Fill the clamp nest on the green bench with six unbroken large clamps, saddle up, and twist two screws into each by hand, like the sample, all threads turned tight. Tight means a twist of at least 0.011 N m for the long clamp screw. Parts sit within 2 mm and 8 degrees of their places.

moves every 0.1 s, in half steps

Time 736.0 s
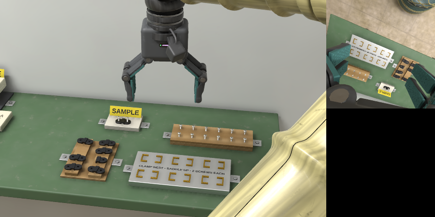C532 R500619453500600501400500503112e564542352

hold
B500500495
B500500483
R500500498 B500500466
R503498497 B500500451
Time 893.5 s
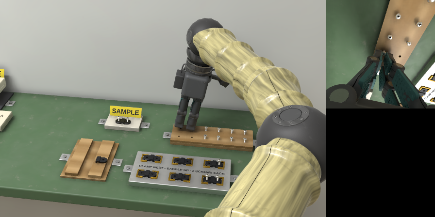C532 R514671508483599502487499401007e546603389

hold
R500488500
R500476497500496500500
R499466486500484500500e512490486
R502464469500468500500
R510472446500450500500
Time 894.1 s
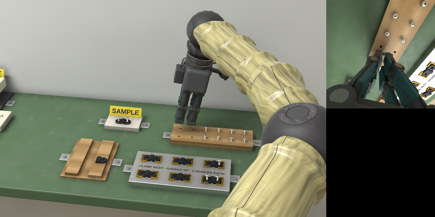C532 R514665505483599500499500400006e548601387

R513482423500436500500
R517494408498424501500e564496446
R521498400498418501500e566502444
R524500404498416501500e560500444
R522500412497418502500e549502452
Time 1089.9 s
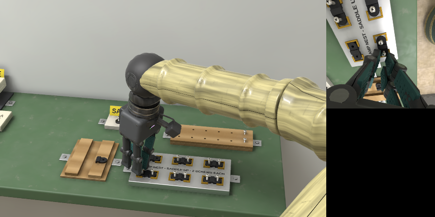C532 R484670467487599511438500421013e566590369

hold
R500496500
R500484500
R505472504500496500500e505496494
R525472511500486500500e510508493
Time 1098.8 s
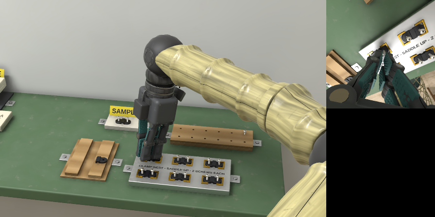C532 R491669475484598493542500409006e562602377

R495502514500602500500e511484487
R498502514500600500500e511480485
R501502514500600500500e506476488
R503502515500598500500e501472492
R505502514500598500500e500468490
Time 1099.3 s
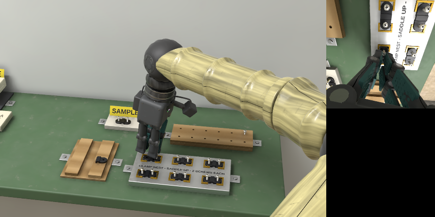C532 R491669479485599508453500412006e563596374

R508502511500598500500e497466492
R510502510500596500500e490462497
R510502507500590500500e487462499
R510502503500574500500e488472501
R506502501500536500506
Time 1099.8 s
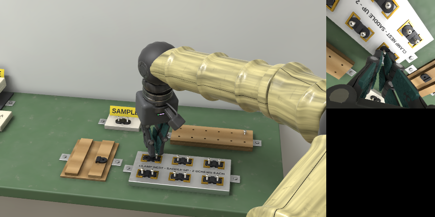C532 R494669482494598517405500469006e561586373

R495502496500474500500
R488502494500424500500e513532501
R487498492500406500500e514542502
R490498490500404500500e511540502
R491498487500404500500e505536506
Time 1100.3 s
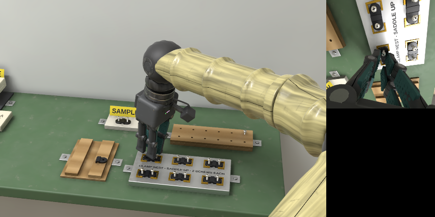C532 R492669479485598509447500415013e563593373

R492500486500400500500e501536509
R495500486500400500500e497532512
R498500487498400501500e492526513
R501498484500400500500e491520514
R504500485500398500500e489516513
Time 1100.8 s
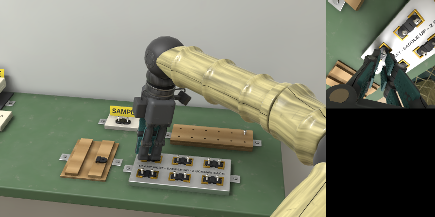C532 R491669475484599494537500407013e563601376

R508498487500396500500e488514514
R507498490500408500500e488512514
R507500492500430500494e491506509
R500500497500488500500e498500501
R494500505499554498500
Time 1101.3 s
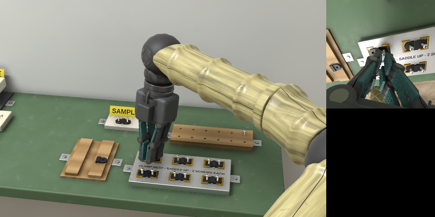C532 R493669474488598487576500435007e561603378

R489500513499594498500e509488489
R491500514500604500500e514490485
R493500515500604500500e512488486
R498500514500604500500e511478485
R499500516500602500500e506474488
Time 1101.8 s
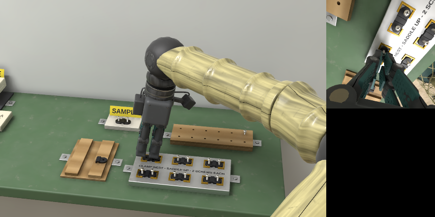C532 R491669478483598501491500400007e563599375

R503500515500600500500e503472490
R505500514502598499500e502468489
R508500511502596499500e497464492
R510500510500596500500e492462496
R511500509500592500500e489464498
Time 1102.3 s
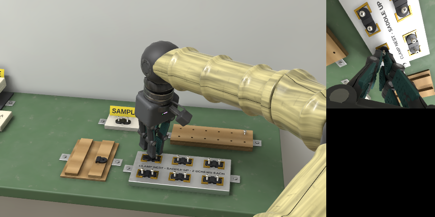C532 R493669481490598514417500445007e562590373

R511500505500578500500e488470501
R507500502500546500505
R497500500500484500500
R488500494500428500500e512528499
R486500491500406500500e514540499
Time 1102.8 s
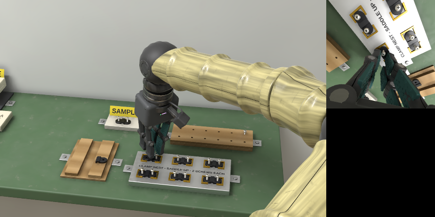C532 R493669481489598514420500440012e562589373

R490498490500404500500e511540502
R492498489500404500500e506536505
R492500486500400500500e501534509
R494502485500398500500e497532512
R497500485500398500500e495528511
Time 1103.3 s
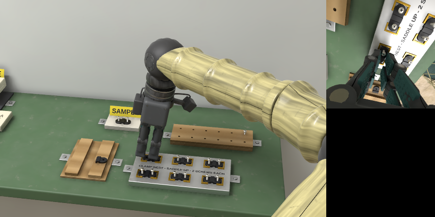C532 R491669477483599500499500400012e563598374

R502498486500400500500e492524513
R504500485498398501500e487520517
R508500487498396501500e488516514
R507500490500408500500e486510515
R506500491500426500495e490506510
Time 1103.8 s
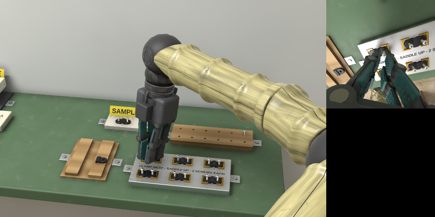C532 R493669474489598487577500436012e561603378

R500500497500480500500e498502501
R495500506500548500500
R491500511500592500500e512488486
R492498513500604500500e514488485
R493500515500604500500e512486486
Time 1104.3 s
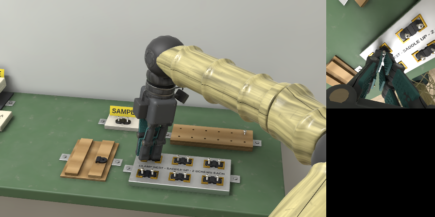C532 R491669476483598495531500405007e562601376

R496500515500604500500e509476486
R499500516500602500500e506474488
R503500515500600500500e505474489
R507500512500596500500e501472492
R508500511499596498500e495464494
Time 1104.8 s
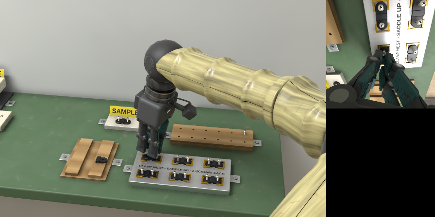C532 R492669480485598510443500418007e563595373

R509500509499598498500e490462497
R510500507500594500500e489462498
R511498505500580500500e489466498
R507500502500552500505e491480501
R497500500500488500500
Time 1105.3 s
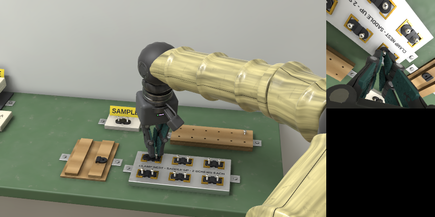C532 R494669482494598516405500469010e561586373

R489500495500432500500e512528499
R487500492500408500500e514540499
R489500491500404500500e511540502
R492498489500402500500e506536505
R493498488500402500500e501534509
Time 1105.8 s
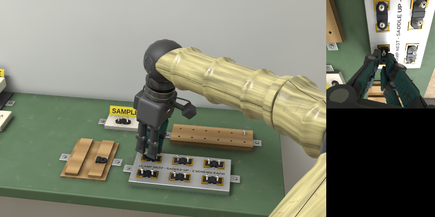C532 R491669479484599507461500408012e563595374

R494500485500400500500e500532507
R497502485500400500500e495528511
R501500484500398500500e492524513
R504498485498398501500e489522515
R505500486498398501500e488516514
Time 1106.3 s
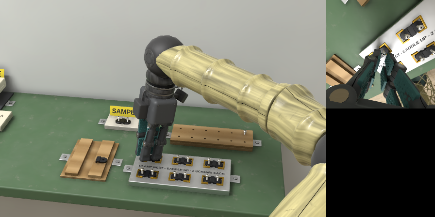C532 R492669475485598491551500414012e562602377

R506500488500406500500e486510515
R507500492500424500500e490506510
R506498495500450500500e493506508
R503500498500478500500e497498502
hold
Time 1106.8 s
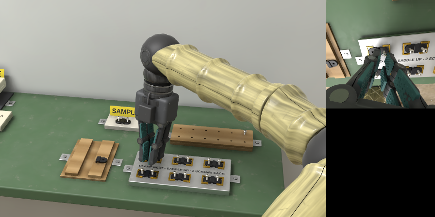C532 R493669473491598485585500448012e560604379

R500498500500500500500
hold
hold
R494500505500544500495e505502496
R489500508500586500500e512496489
R491500511500604500500e514486485
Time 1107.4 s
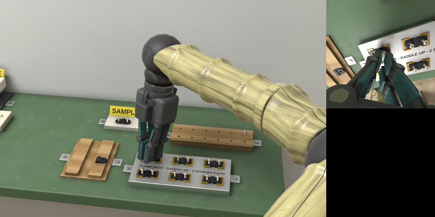C532 R492669474487598488566500425007e561603378

R492500513500606500500e512482486
R493500515500604500500e511484487
R496500515502602499500e509478486
R503500515500600500500e505472489
R505498514500598500500e501470492
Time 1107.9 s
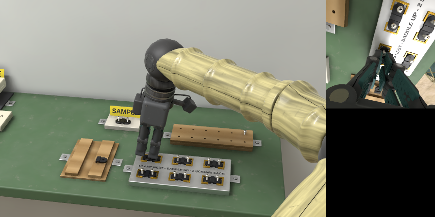C532 R491669478483598504477500403007e563597374

R507498512500598500500e498470494
R508500511500596500500e495466494
R510500510500596500500e489462498
R510500507500588500500e487462499
R508500504500572500500e487470502
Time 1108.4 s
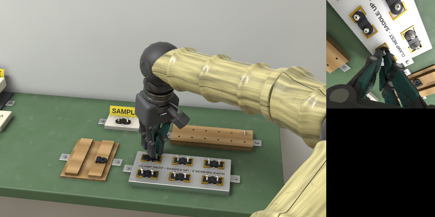C532 R493669481492598516411500455007e562588373

R503500500500528500505e496488501
R495498496500464500500e507516500
R488500494500420500500
R489500491500404500500e513540501
R490498490500402500500e510540503
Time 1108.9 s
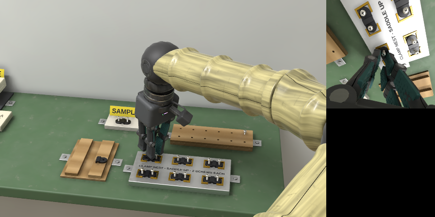C532 R492669480488598512430500429012e563591373

R492500489500404500500e505538506
R492500486500402500500e501536509
R494500485500400500500e499530508
R499500486500398500500e494526512
R502500486500398500500e489520515
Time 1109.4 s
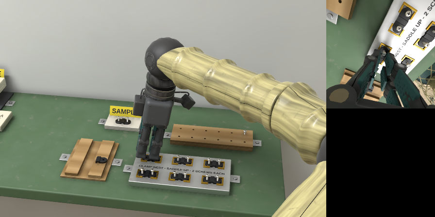C532 R491669477483599498514500401012e563600375

R504500485500398500500e487518517
R508498487500398500500e488514514
R507500490500414500500e488510514
R505500494500438500495e491506509
R500500500500500500500e500500500
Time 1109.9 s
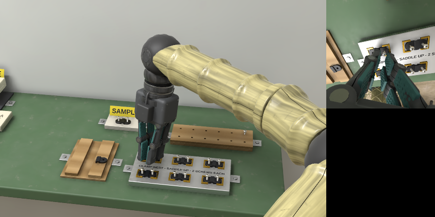C532 R493669474490599486581500442012e560603378

R493500508499564498500e505494494
R491500511500598500500e512486486
R491500514500606500500e512486486
R495500514500606500497e513480483
R496500515500604500500e509476486
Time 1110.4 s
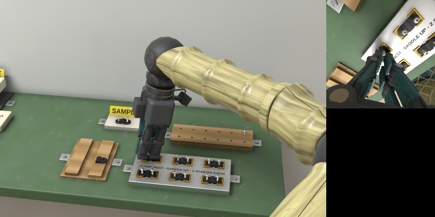C532 R491670477483599497515500401007e563600376

R501498514500600500500e506474488
R505500514500598500500e501470492
R507500512500598500500e499466491
R508500511500598500500e497466492
R510500510500596500500e492464496
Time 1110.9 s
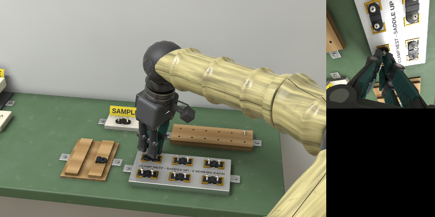C532 R492670480487598512431500427007e563592373

R510500507500590500500e487462499
R510500503500574500500e487470502
R504500502500534500506e494488502
R495500496500470500500
R488500494500424500500e513530498
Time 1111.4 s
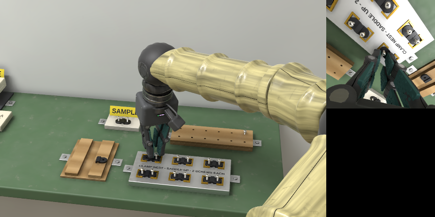C532 R494670481493598516409500459013e561587373

R489498491500408500500e514540499
R490498490500404500500e511540502
R492500489500404500500e505536506
R492500486500402500500e500532510
R494500485500400500500e497530512
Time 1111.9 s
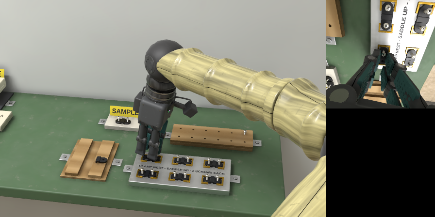C532 R491669478483598505473500404013e564597374

R497500485500400500500e495528511
R502500486500400500500e491524514
R503500488500406500500e491518511
R503498490500426500500e491514511
R502498493500448500500
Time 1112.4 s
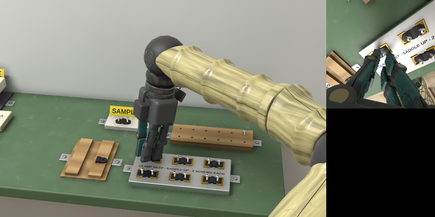C532 R492669475485599491554500416013e562602377

R502502496500472500500
hold
hold
hold
R498498501500510500500
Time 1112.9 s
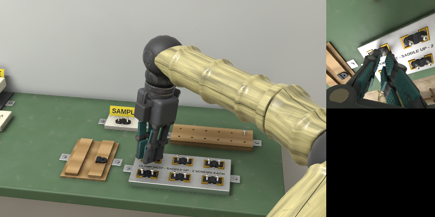C532 R492670474487599489564500423013e561603377

R498498501500518500487
R498500501500514500500
hold
hold
R498500501500506500500
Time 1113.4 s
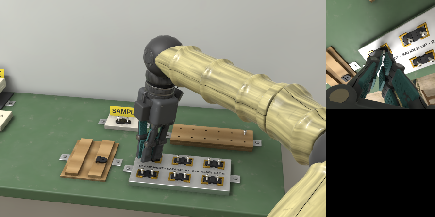C532 R492669475486598490557500418006e562602377

R496500505500536500500e503498498
R494500509500566500500
R495500511500580500500e509486489
R497500512500584500500e507486490
R499502513500584500500e506484491
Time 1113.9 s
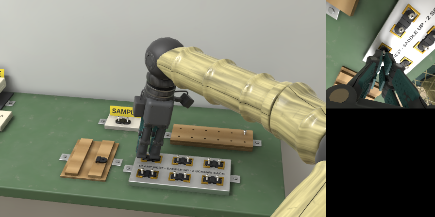C532 R491669477483598499505500400006e563599375

R501502512500582500500e502478493
R503502510500574500500e501480494
R504502509500564500500e499480496
R503502508500550500500e499484496
R502502506500536500500e497488500
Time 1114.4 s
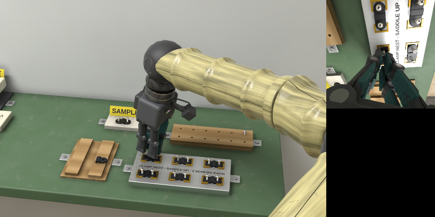C532 R492669480485598509445500416007e563594373

R501502502500520500500
hold
R500502500
hold
R500502500500500500510
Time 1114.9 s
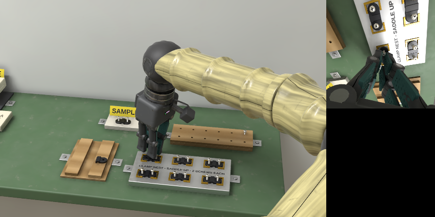C532 R492669480486598511438500422007e563593373

R500502500500500500506
R500500500
hold
R500496500
R501484502500498500500
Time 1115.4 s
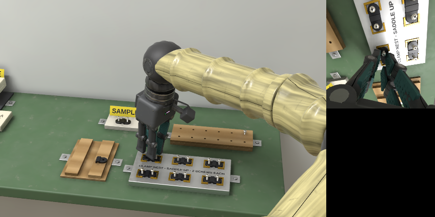C532 R492669480486598511438500422013e563593373

R508470504500496500500
R531470515500490500500
R558480525500482500500e508512497
R584492538500476500500e510526497
R602498545500472500500e507530502
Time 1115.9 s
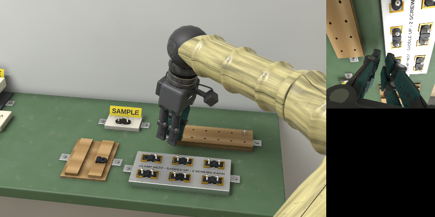C532 R507664486485598508450500413013e564594372

R610500549500468500500e500530507
R613500549502466499500e493530515
R614502548502466499500e486532522
R609500547502468499500e479526525
R592502542502472499500e472522530
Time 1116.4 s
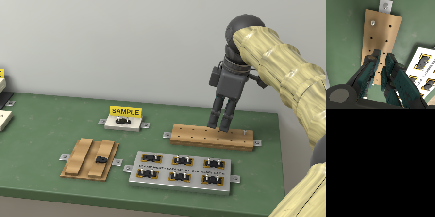C532 R536664499482598503479500402013e562602377

R574504533500476497500e470518530
R550516521500482497500e478520521
R528522512500488497500
R511516505
hold
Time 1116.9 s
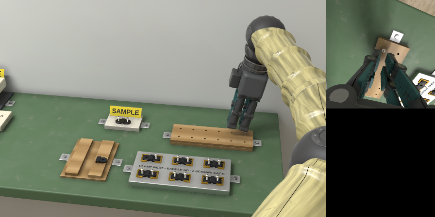C532 R546668503482598501490499400013e557607382

R498500501502500499500
hold
R500502500
R499508498500502500500
R497514500
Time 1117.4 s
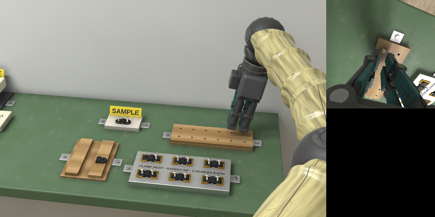C532 R546669503483598502490500401013e557607382

R498516501
R500514500
R500506500
hold
R498498501500500500494
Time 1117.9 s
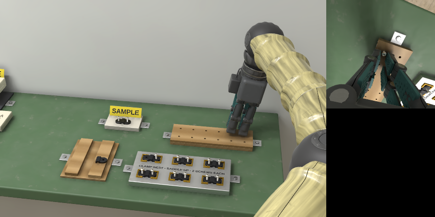C532 R546671503483598502490500401013e557608382

hold
hold
hold
hold
R499500498500500500497
hold
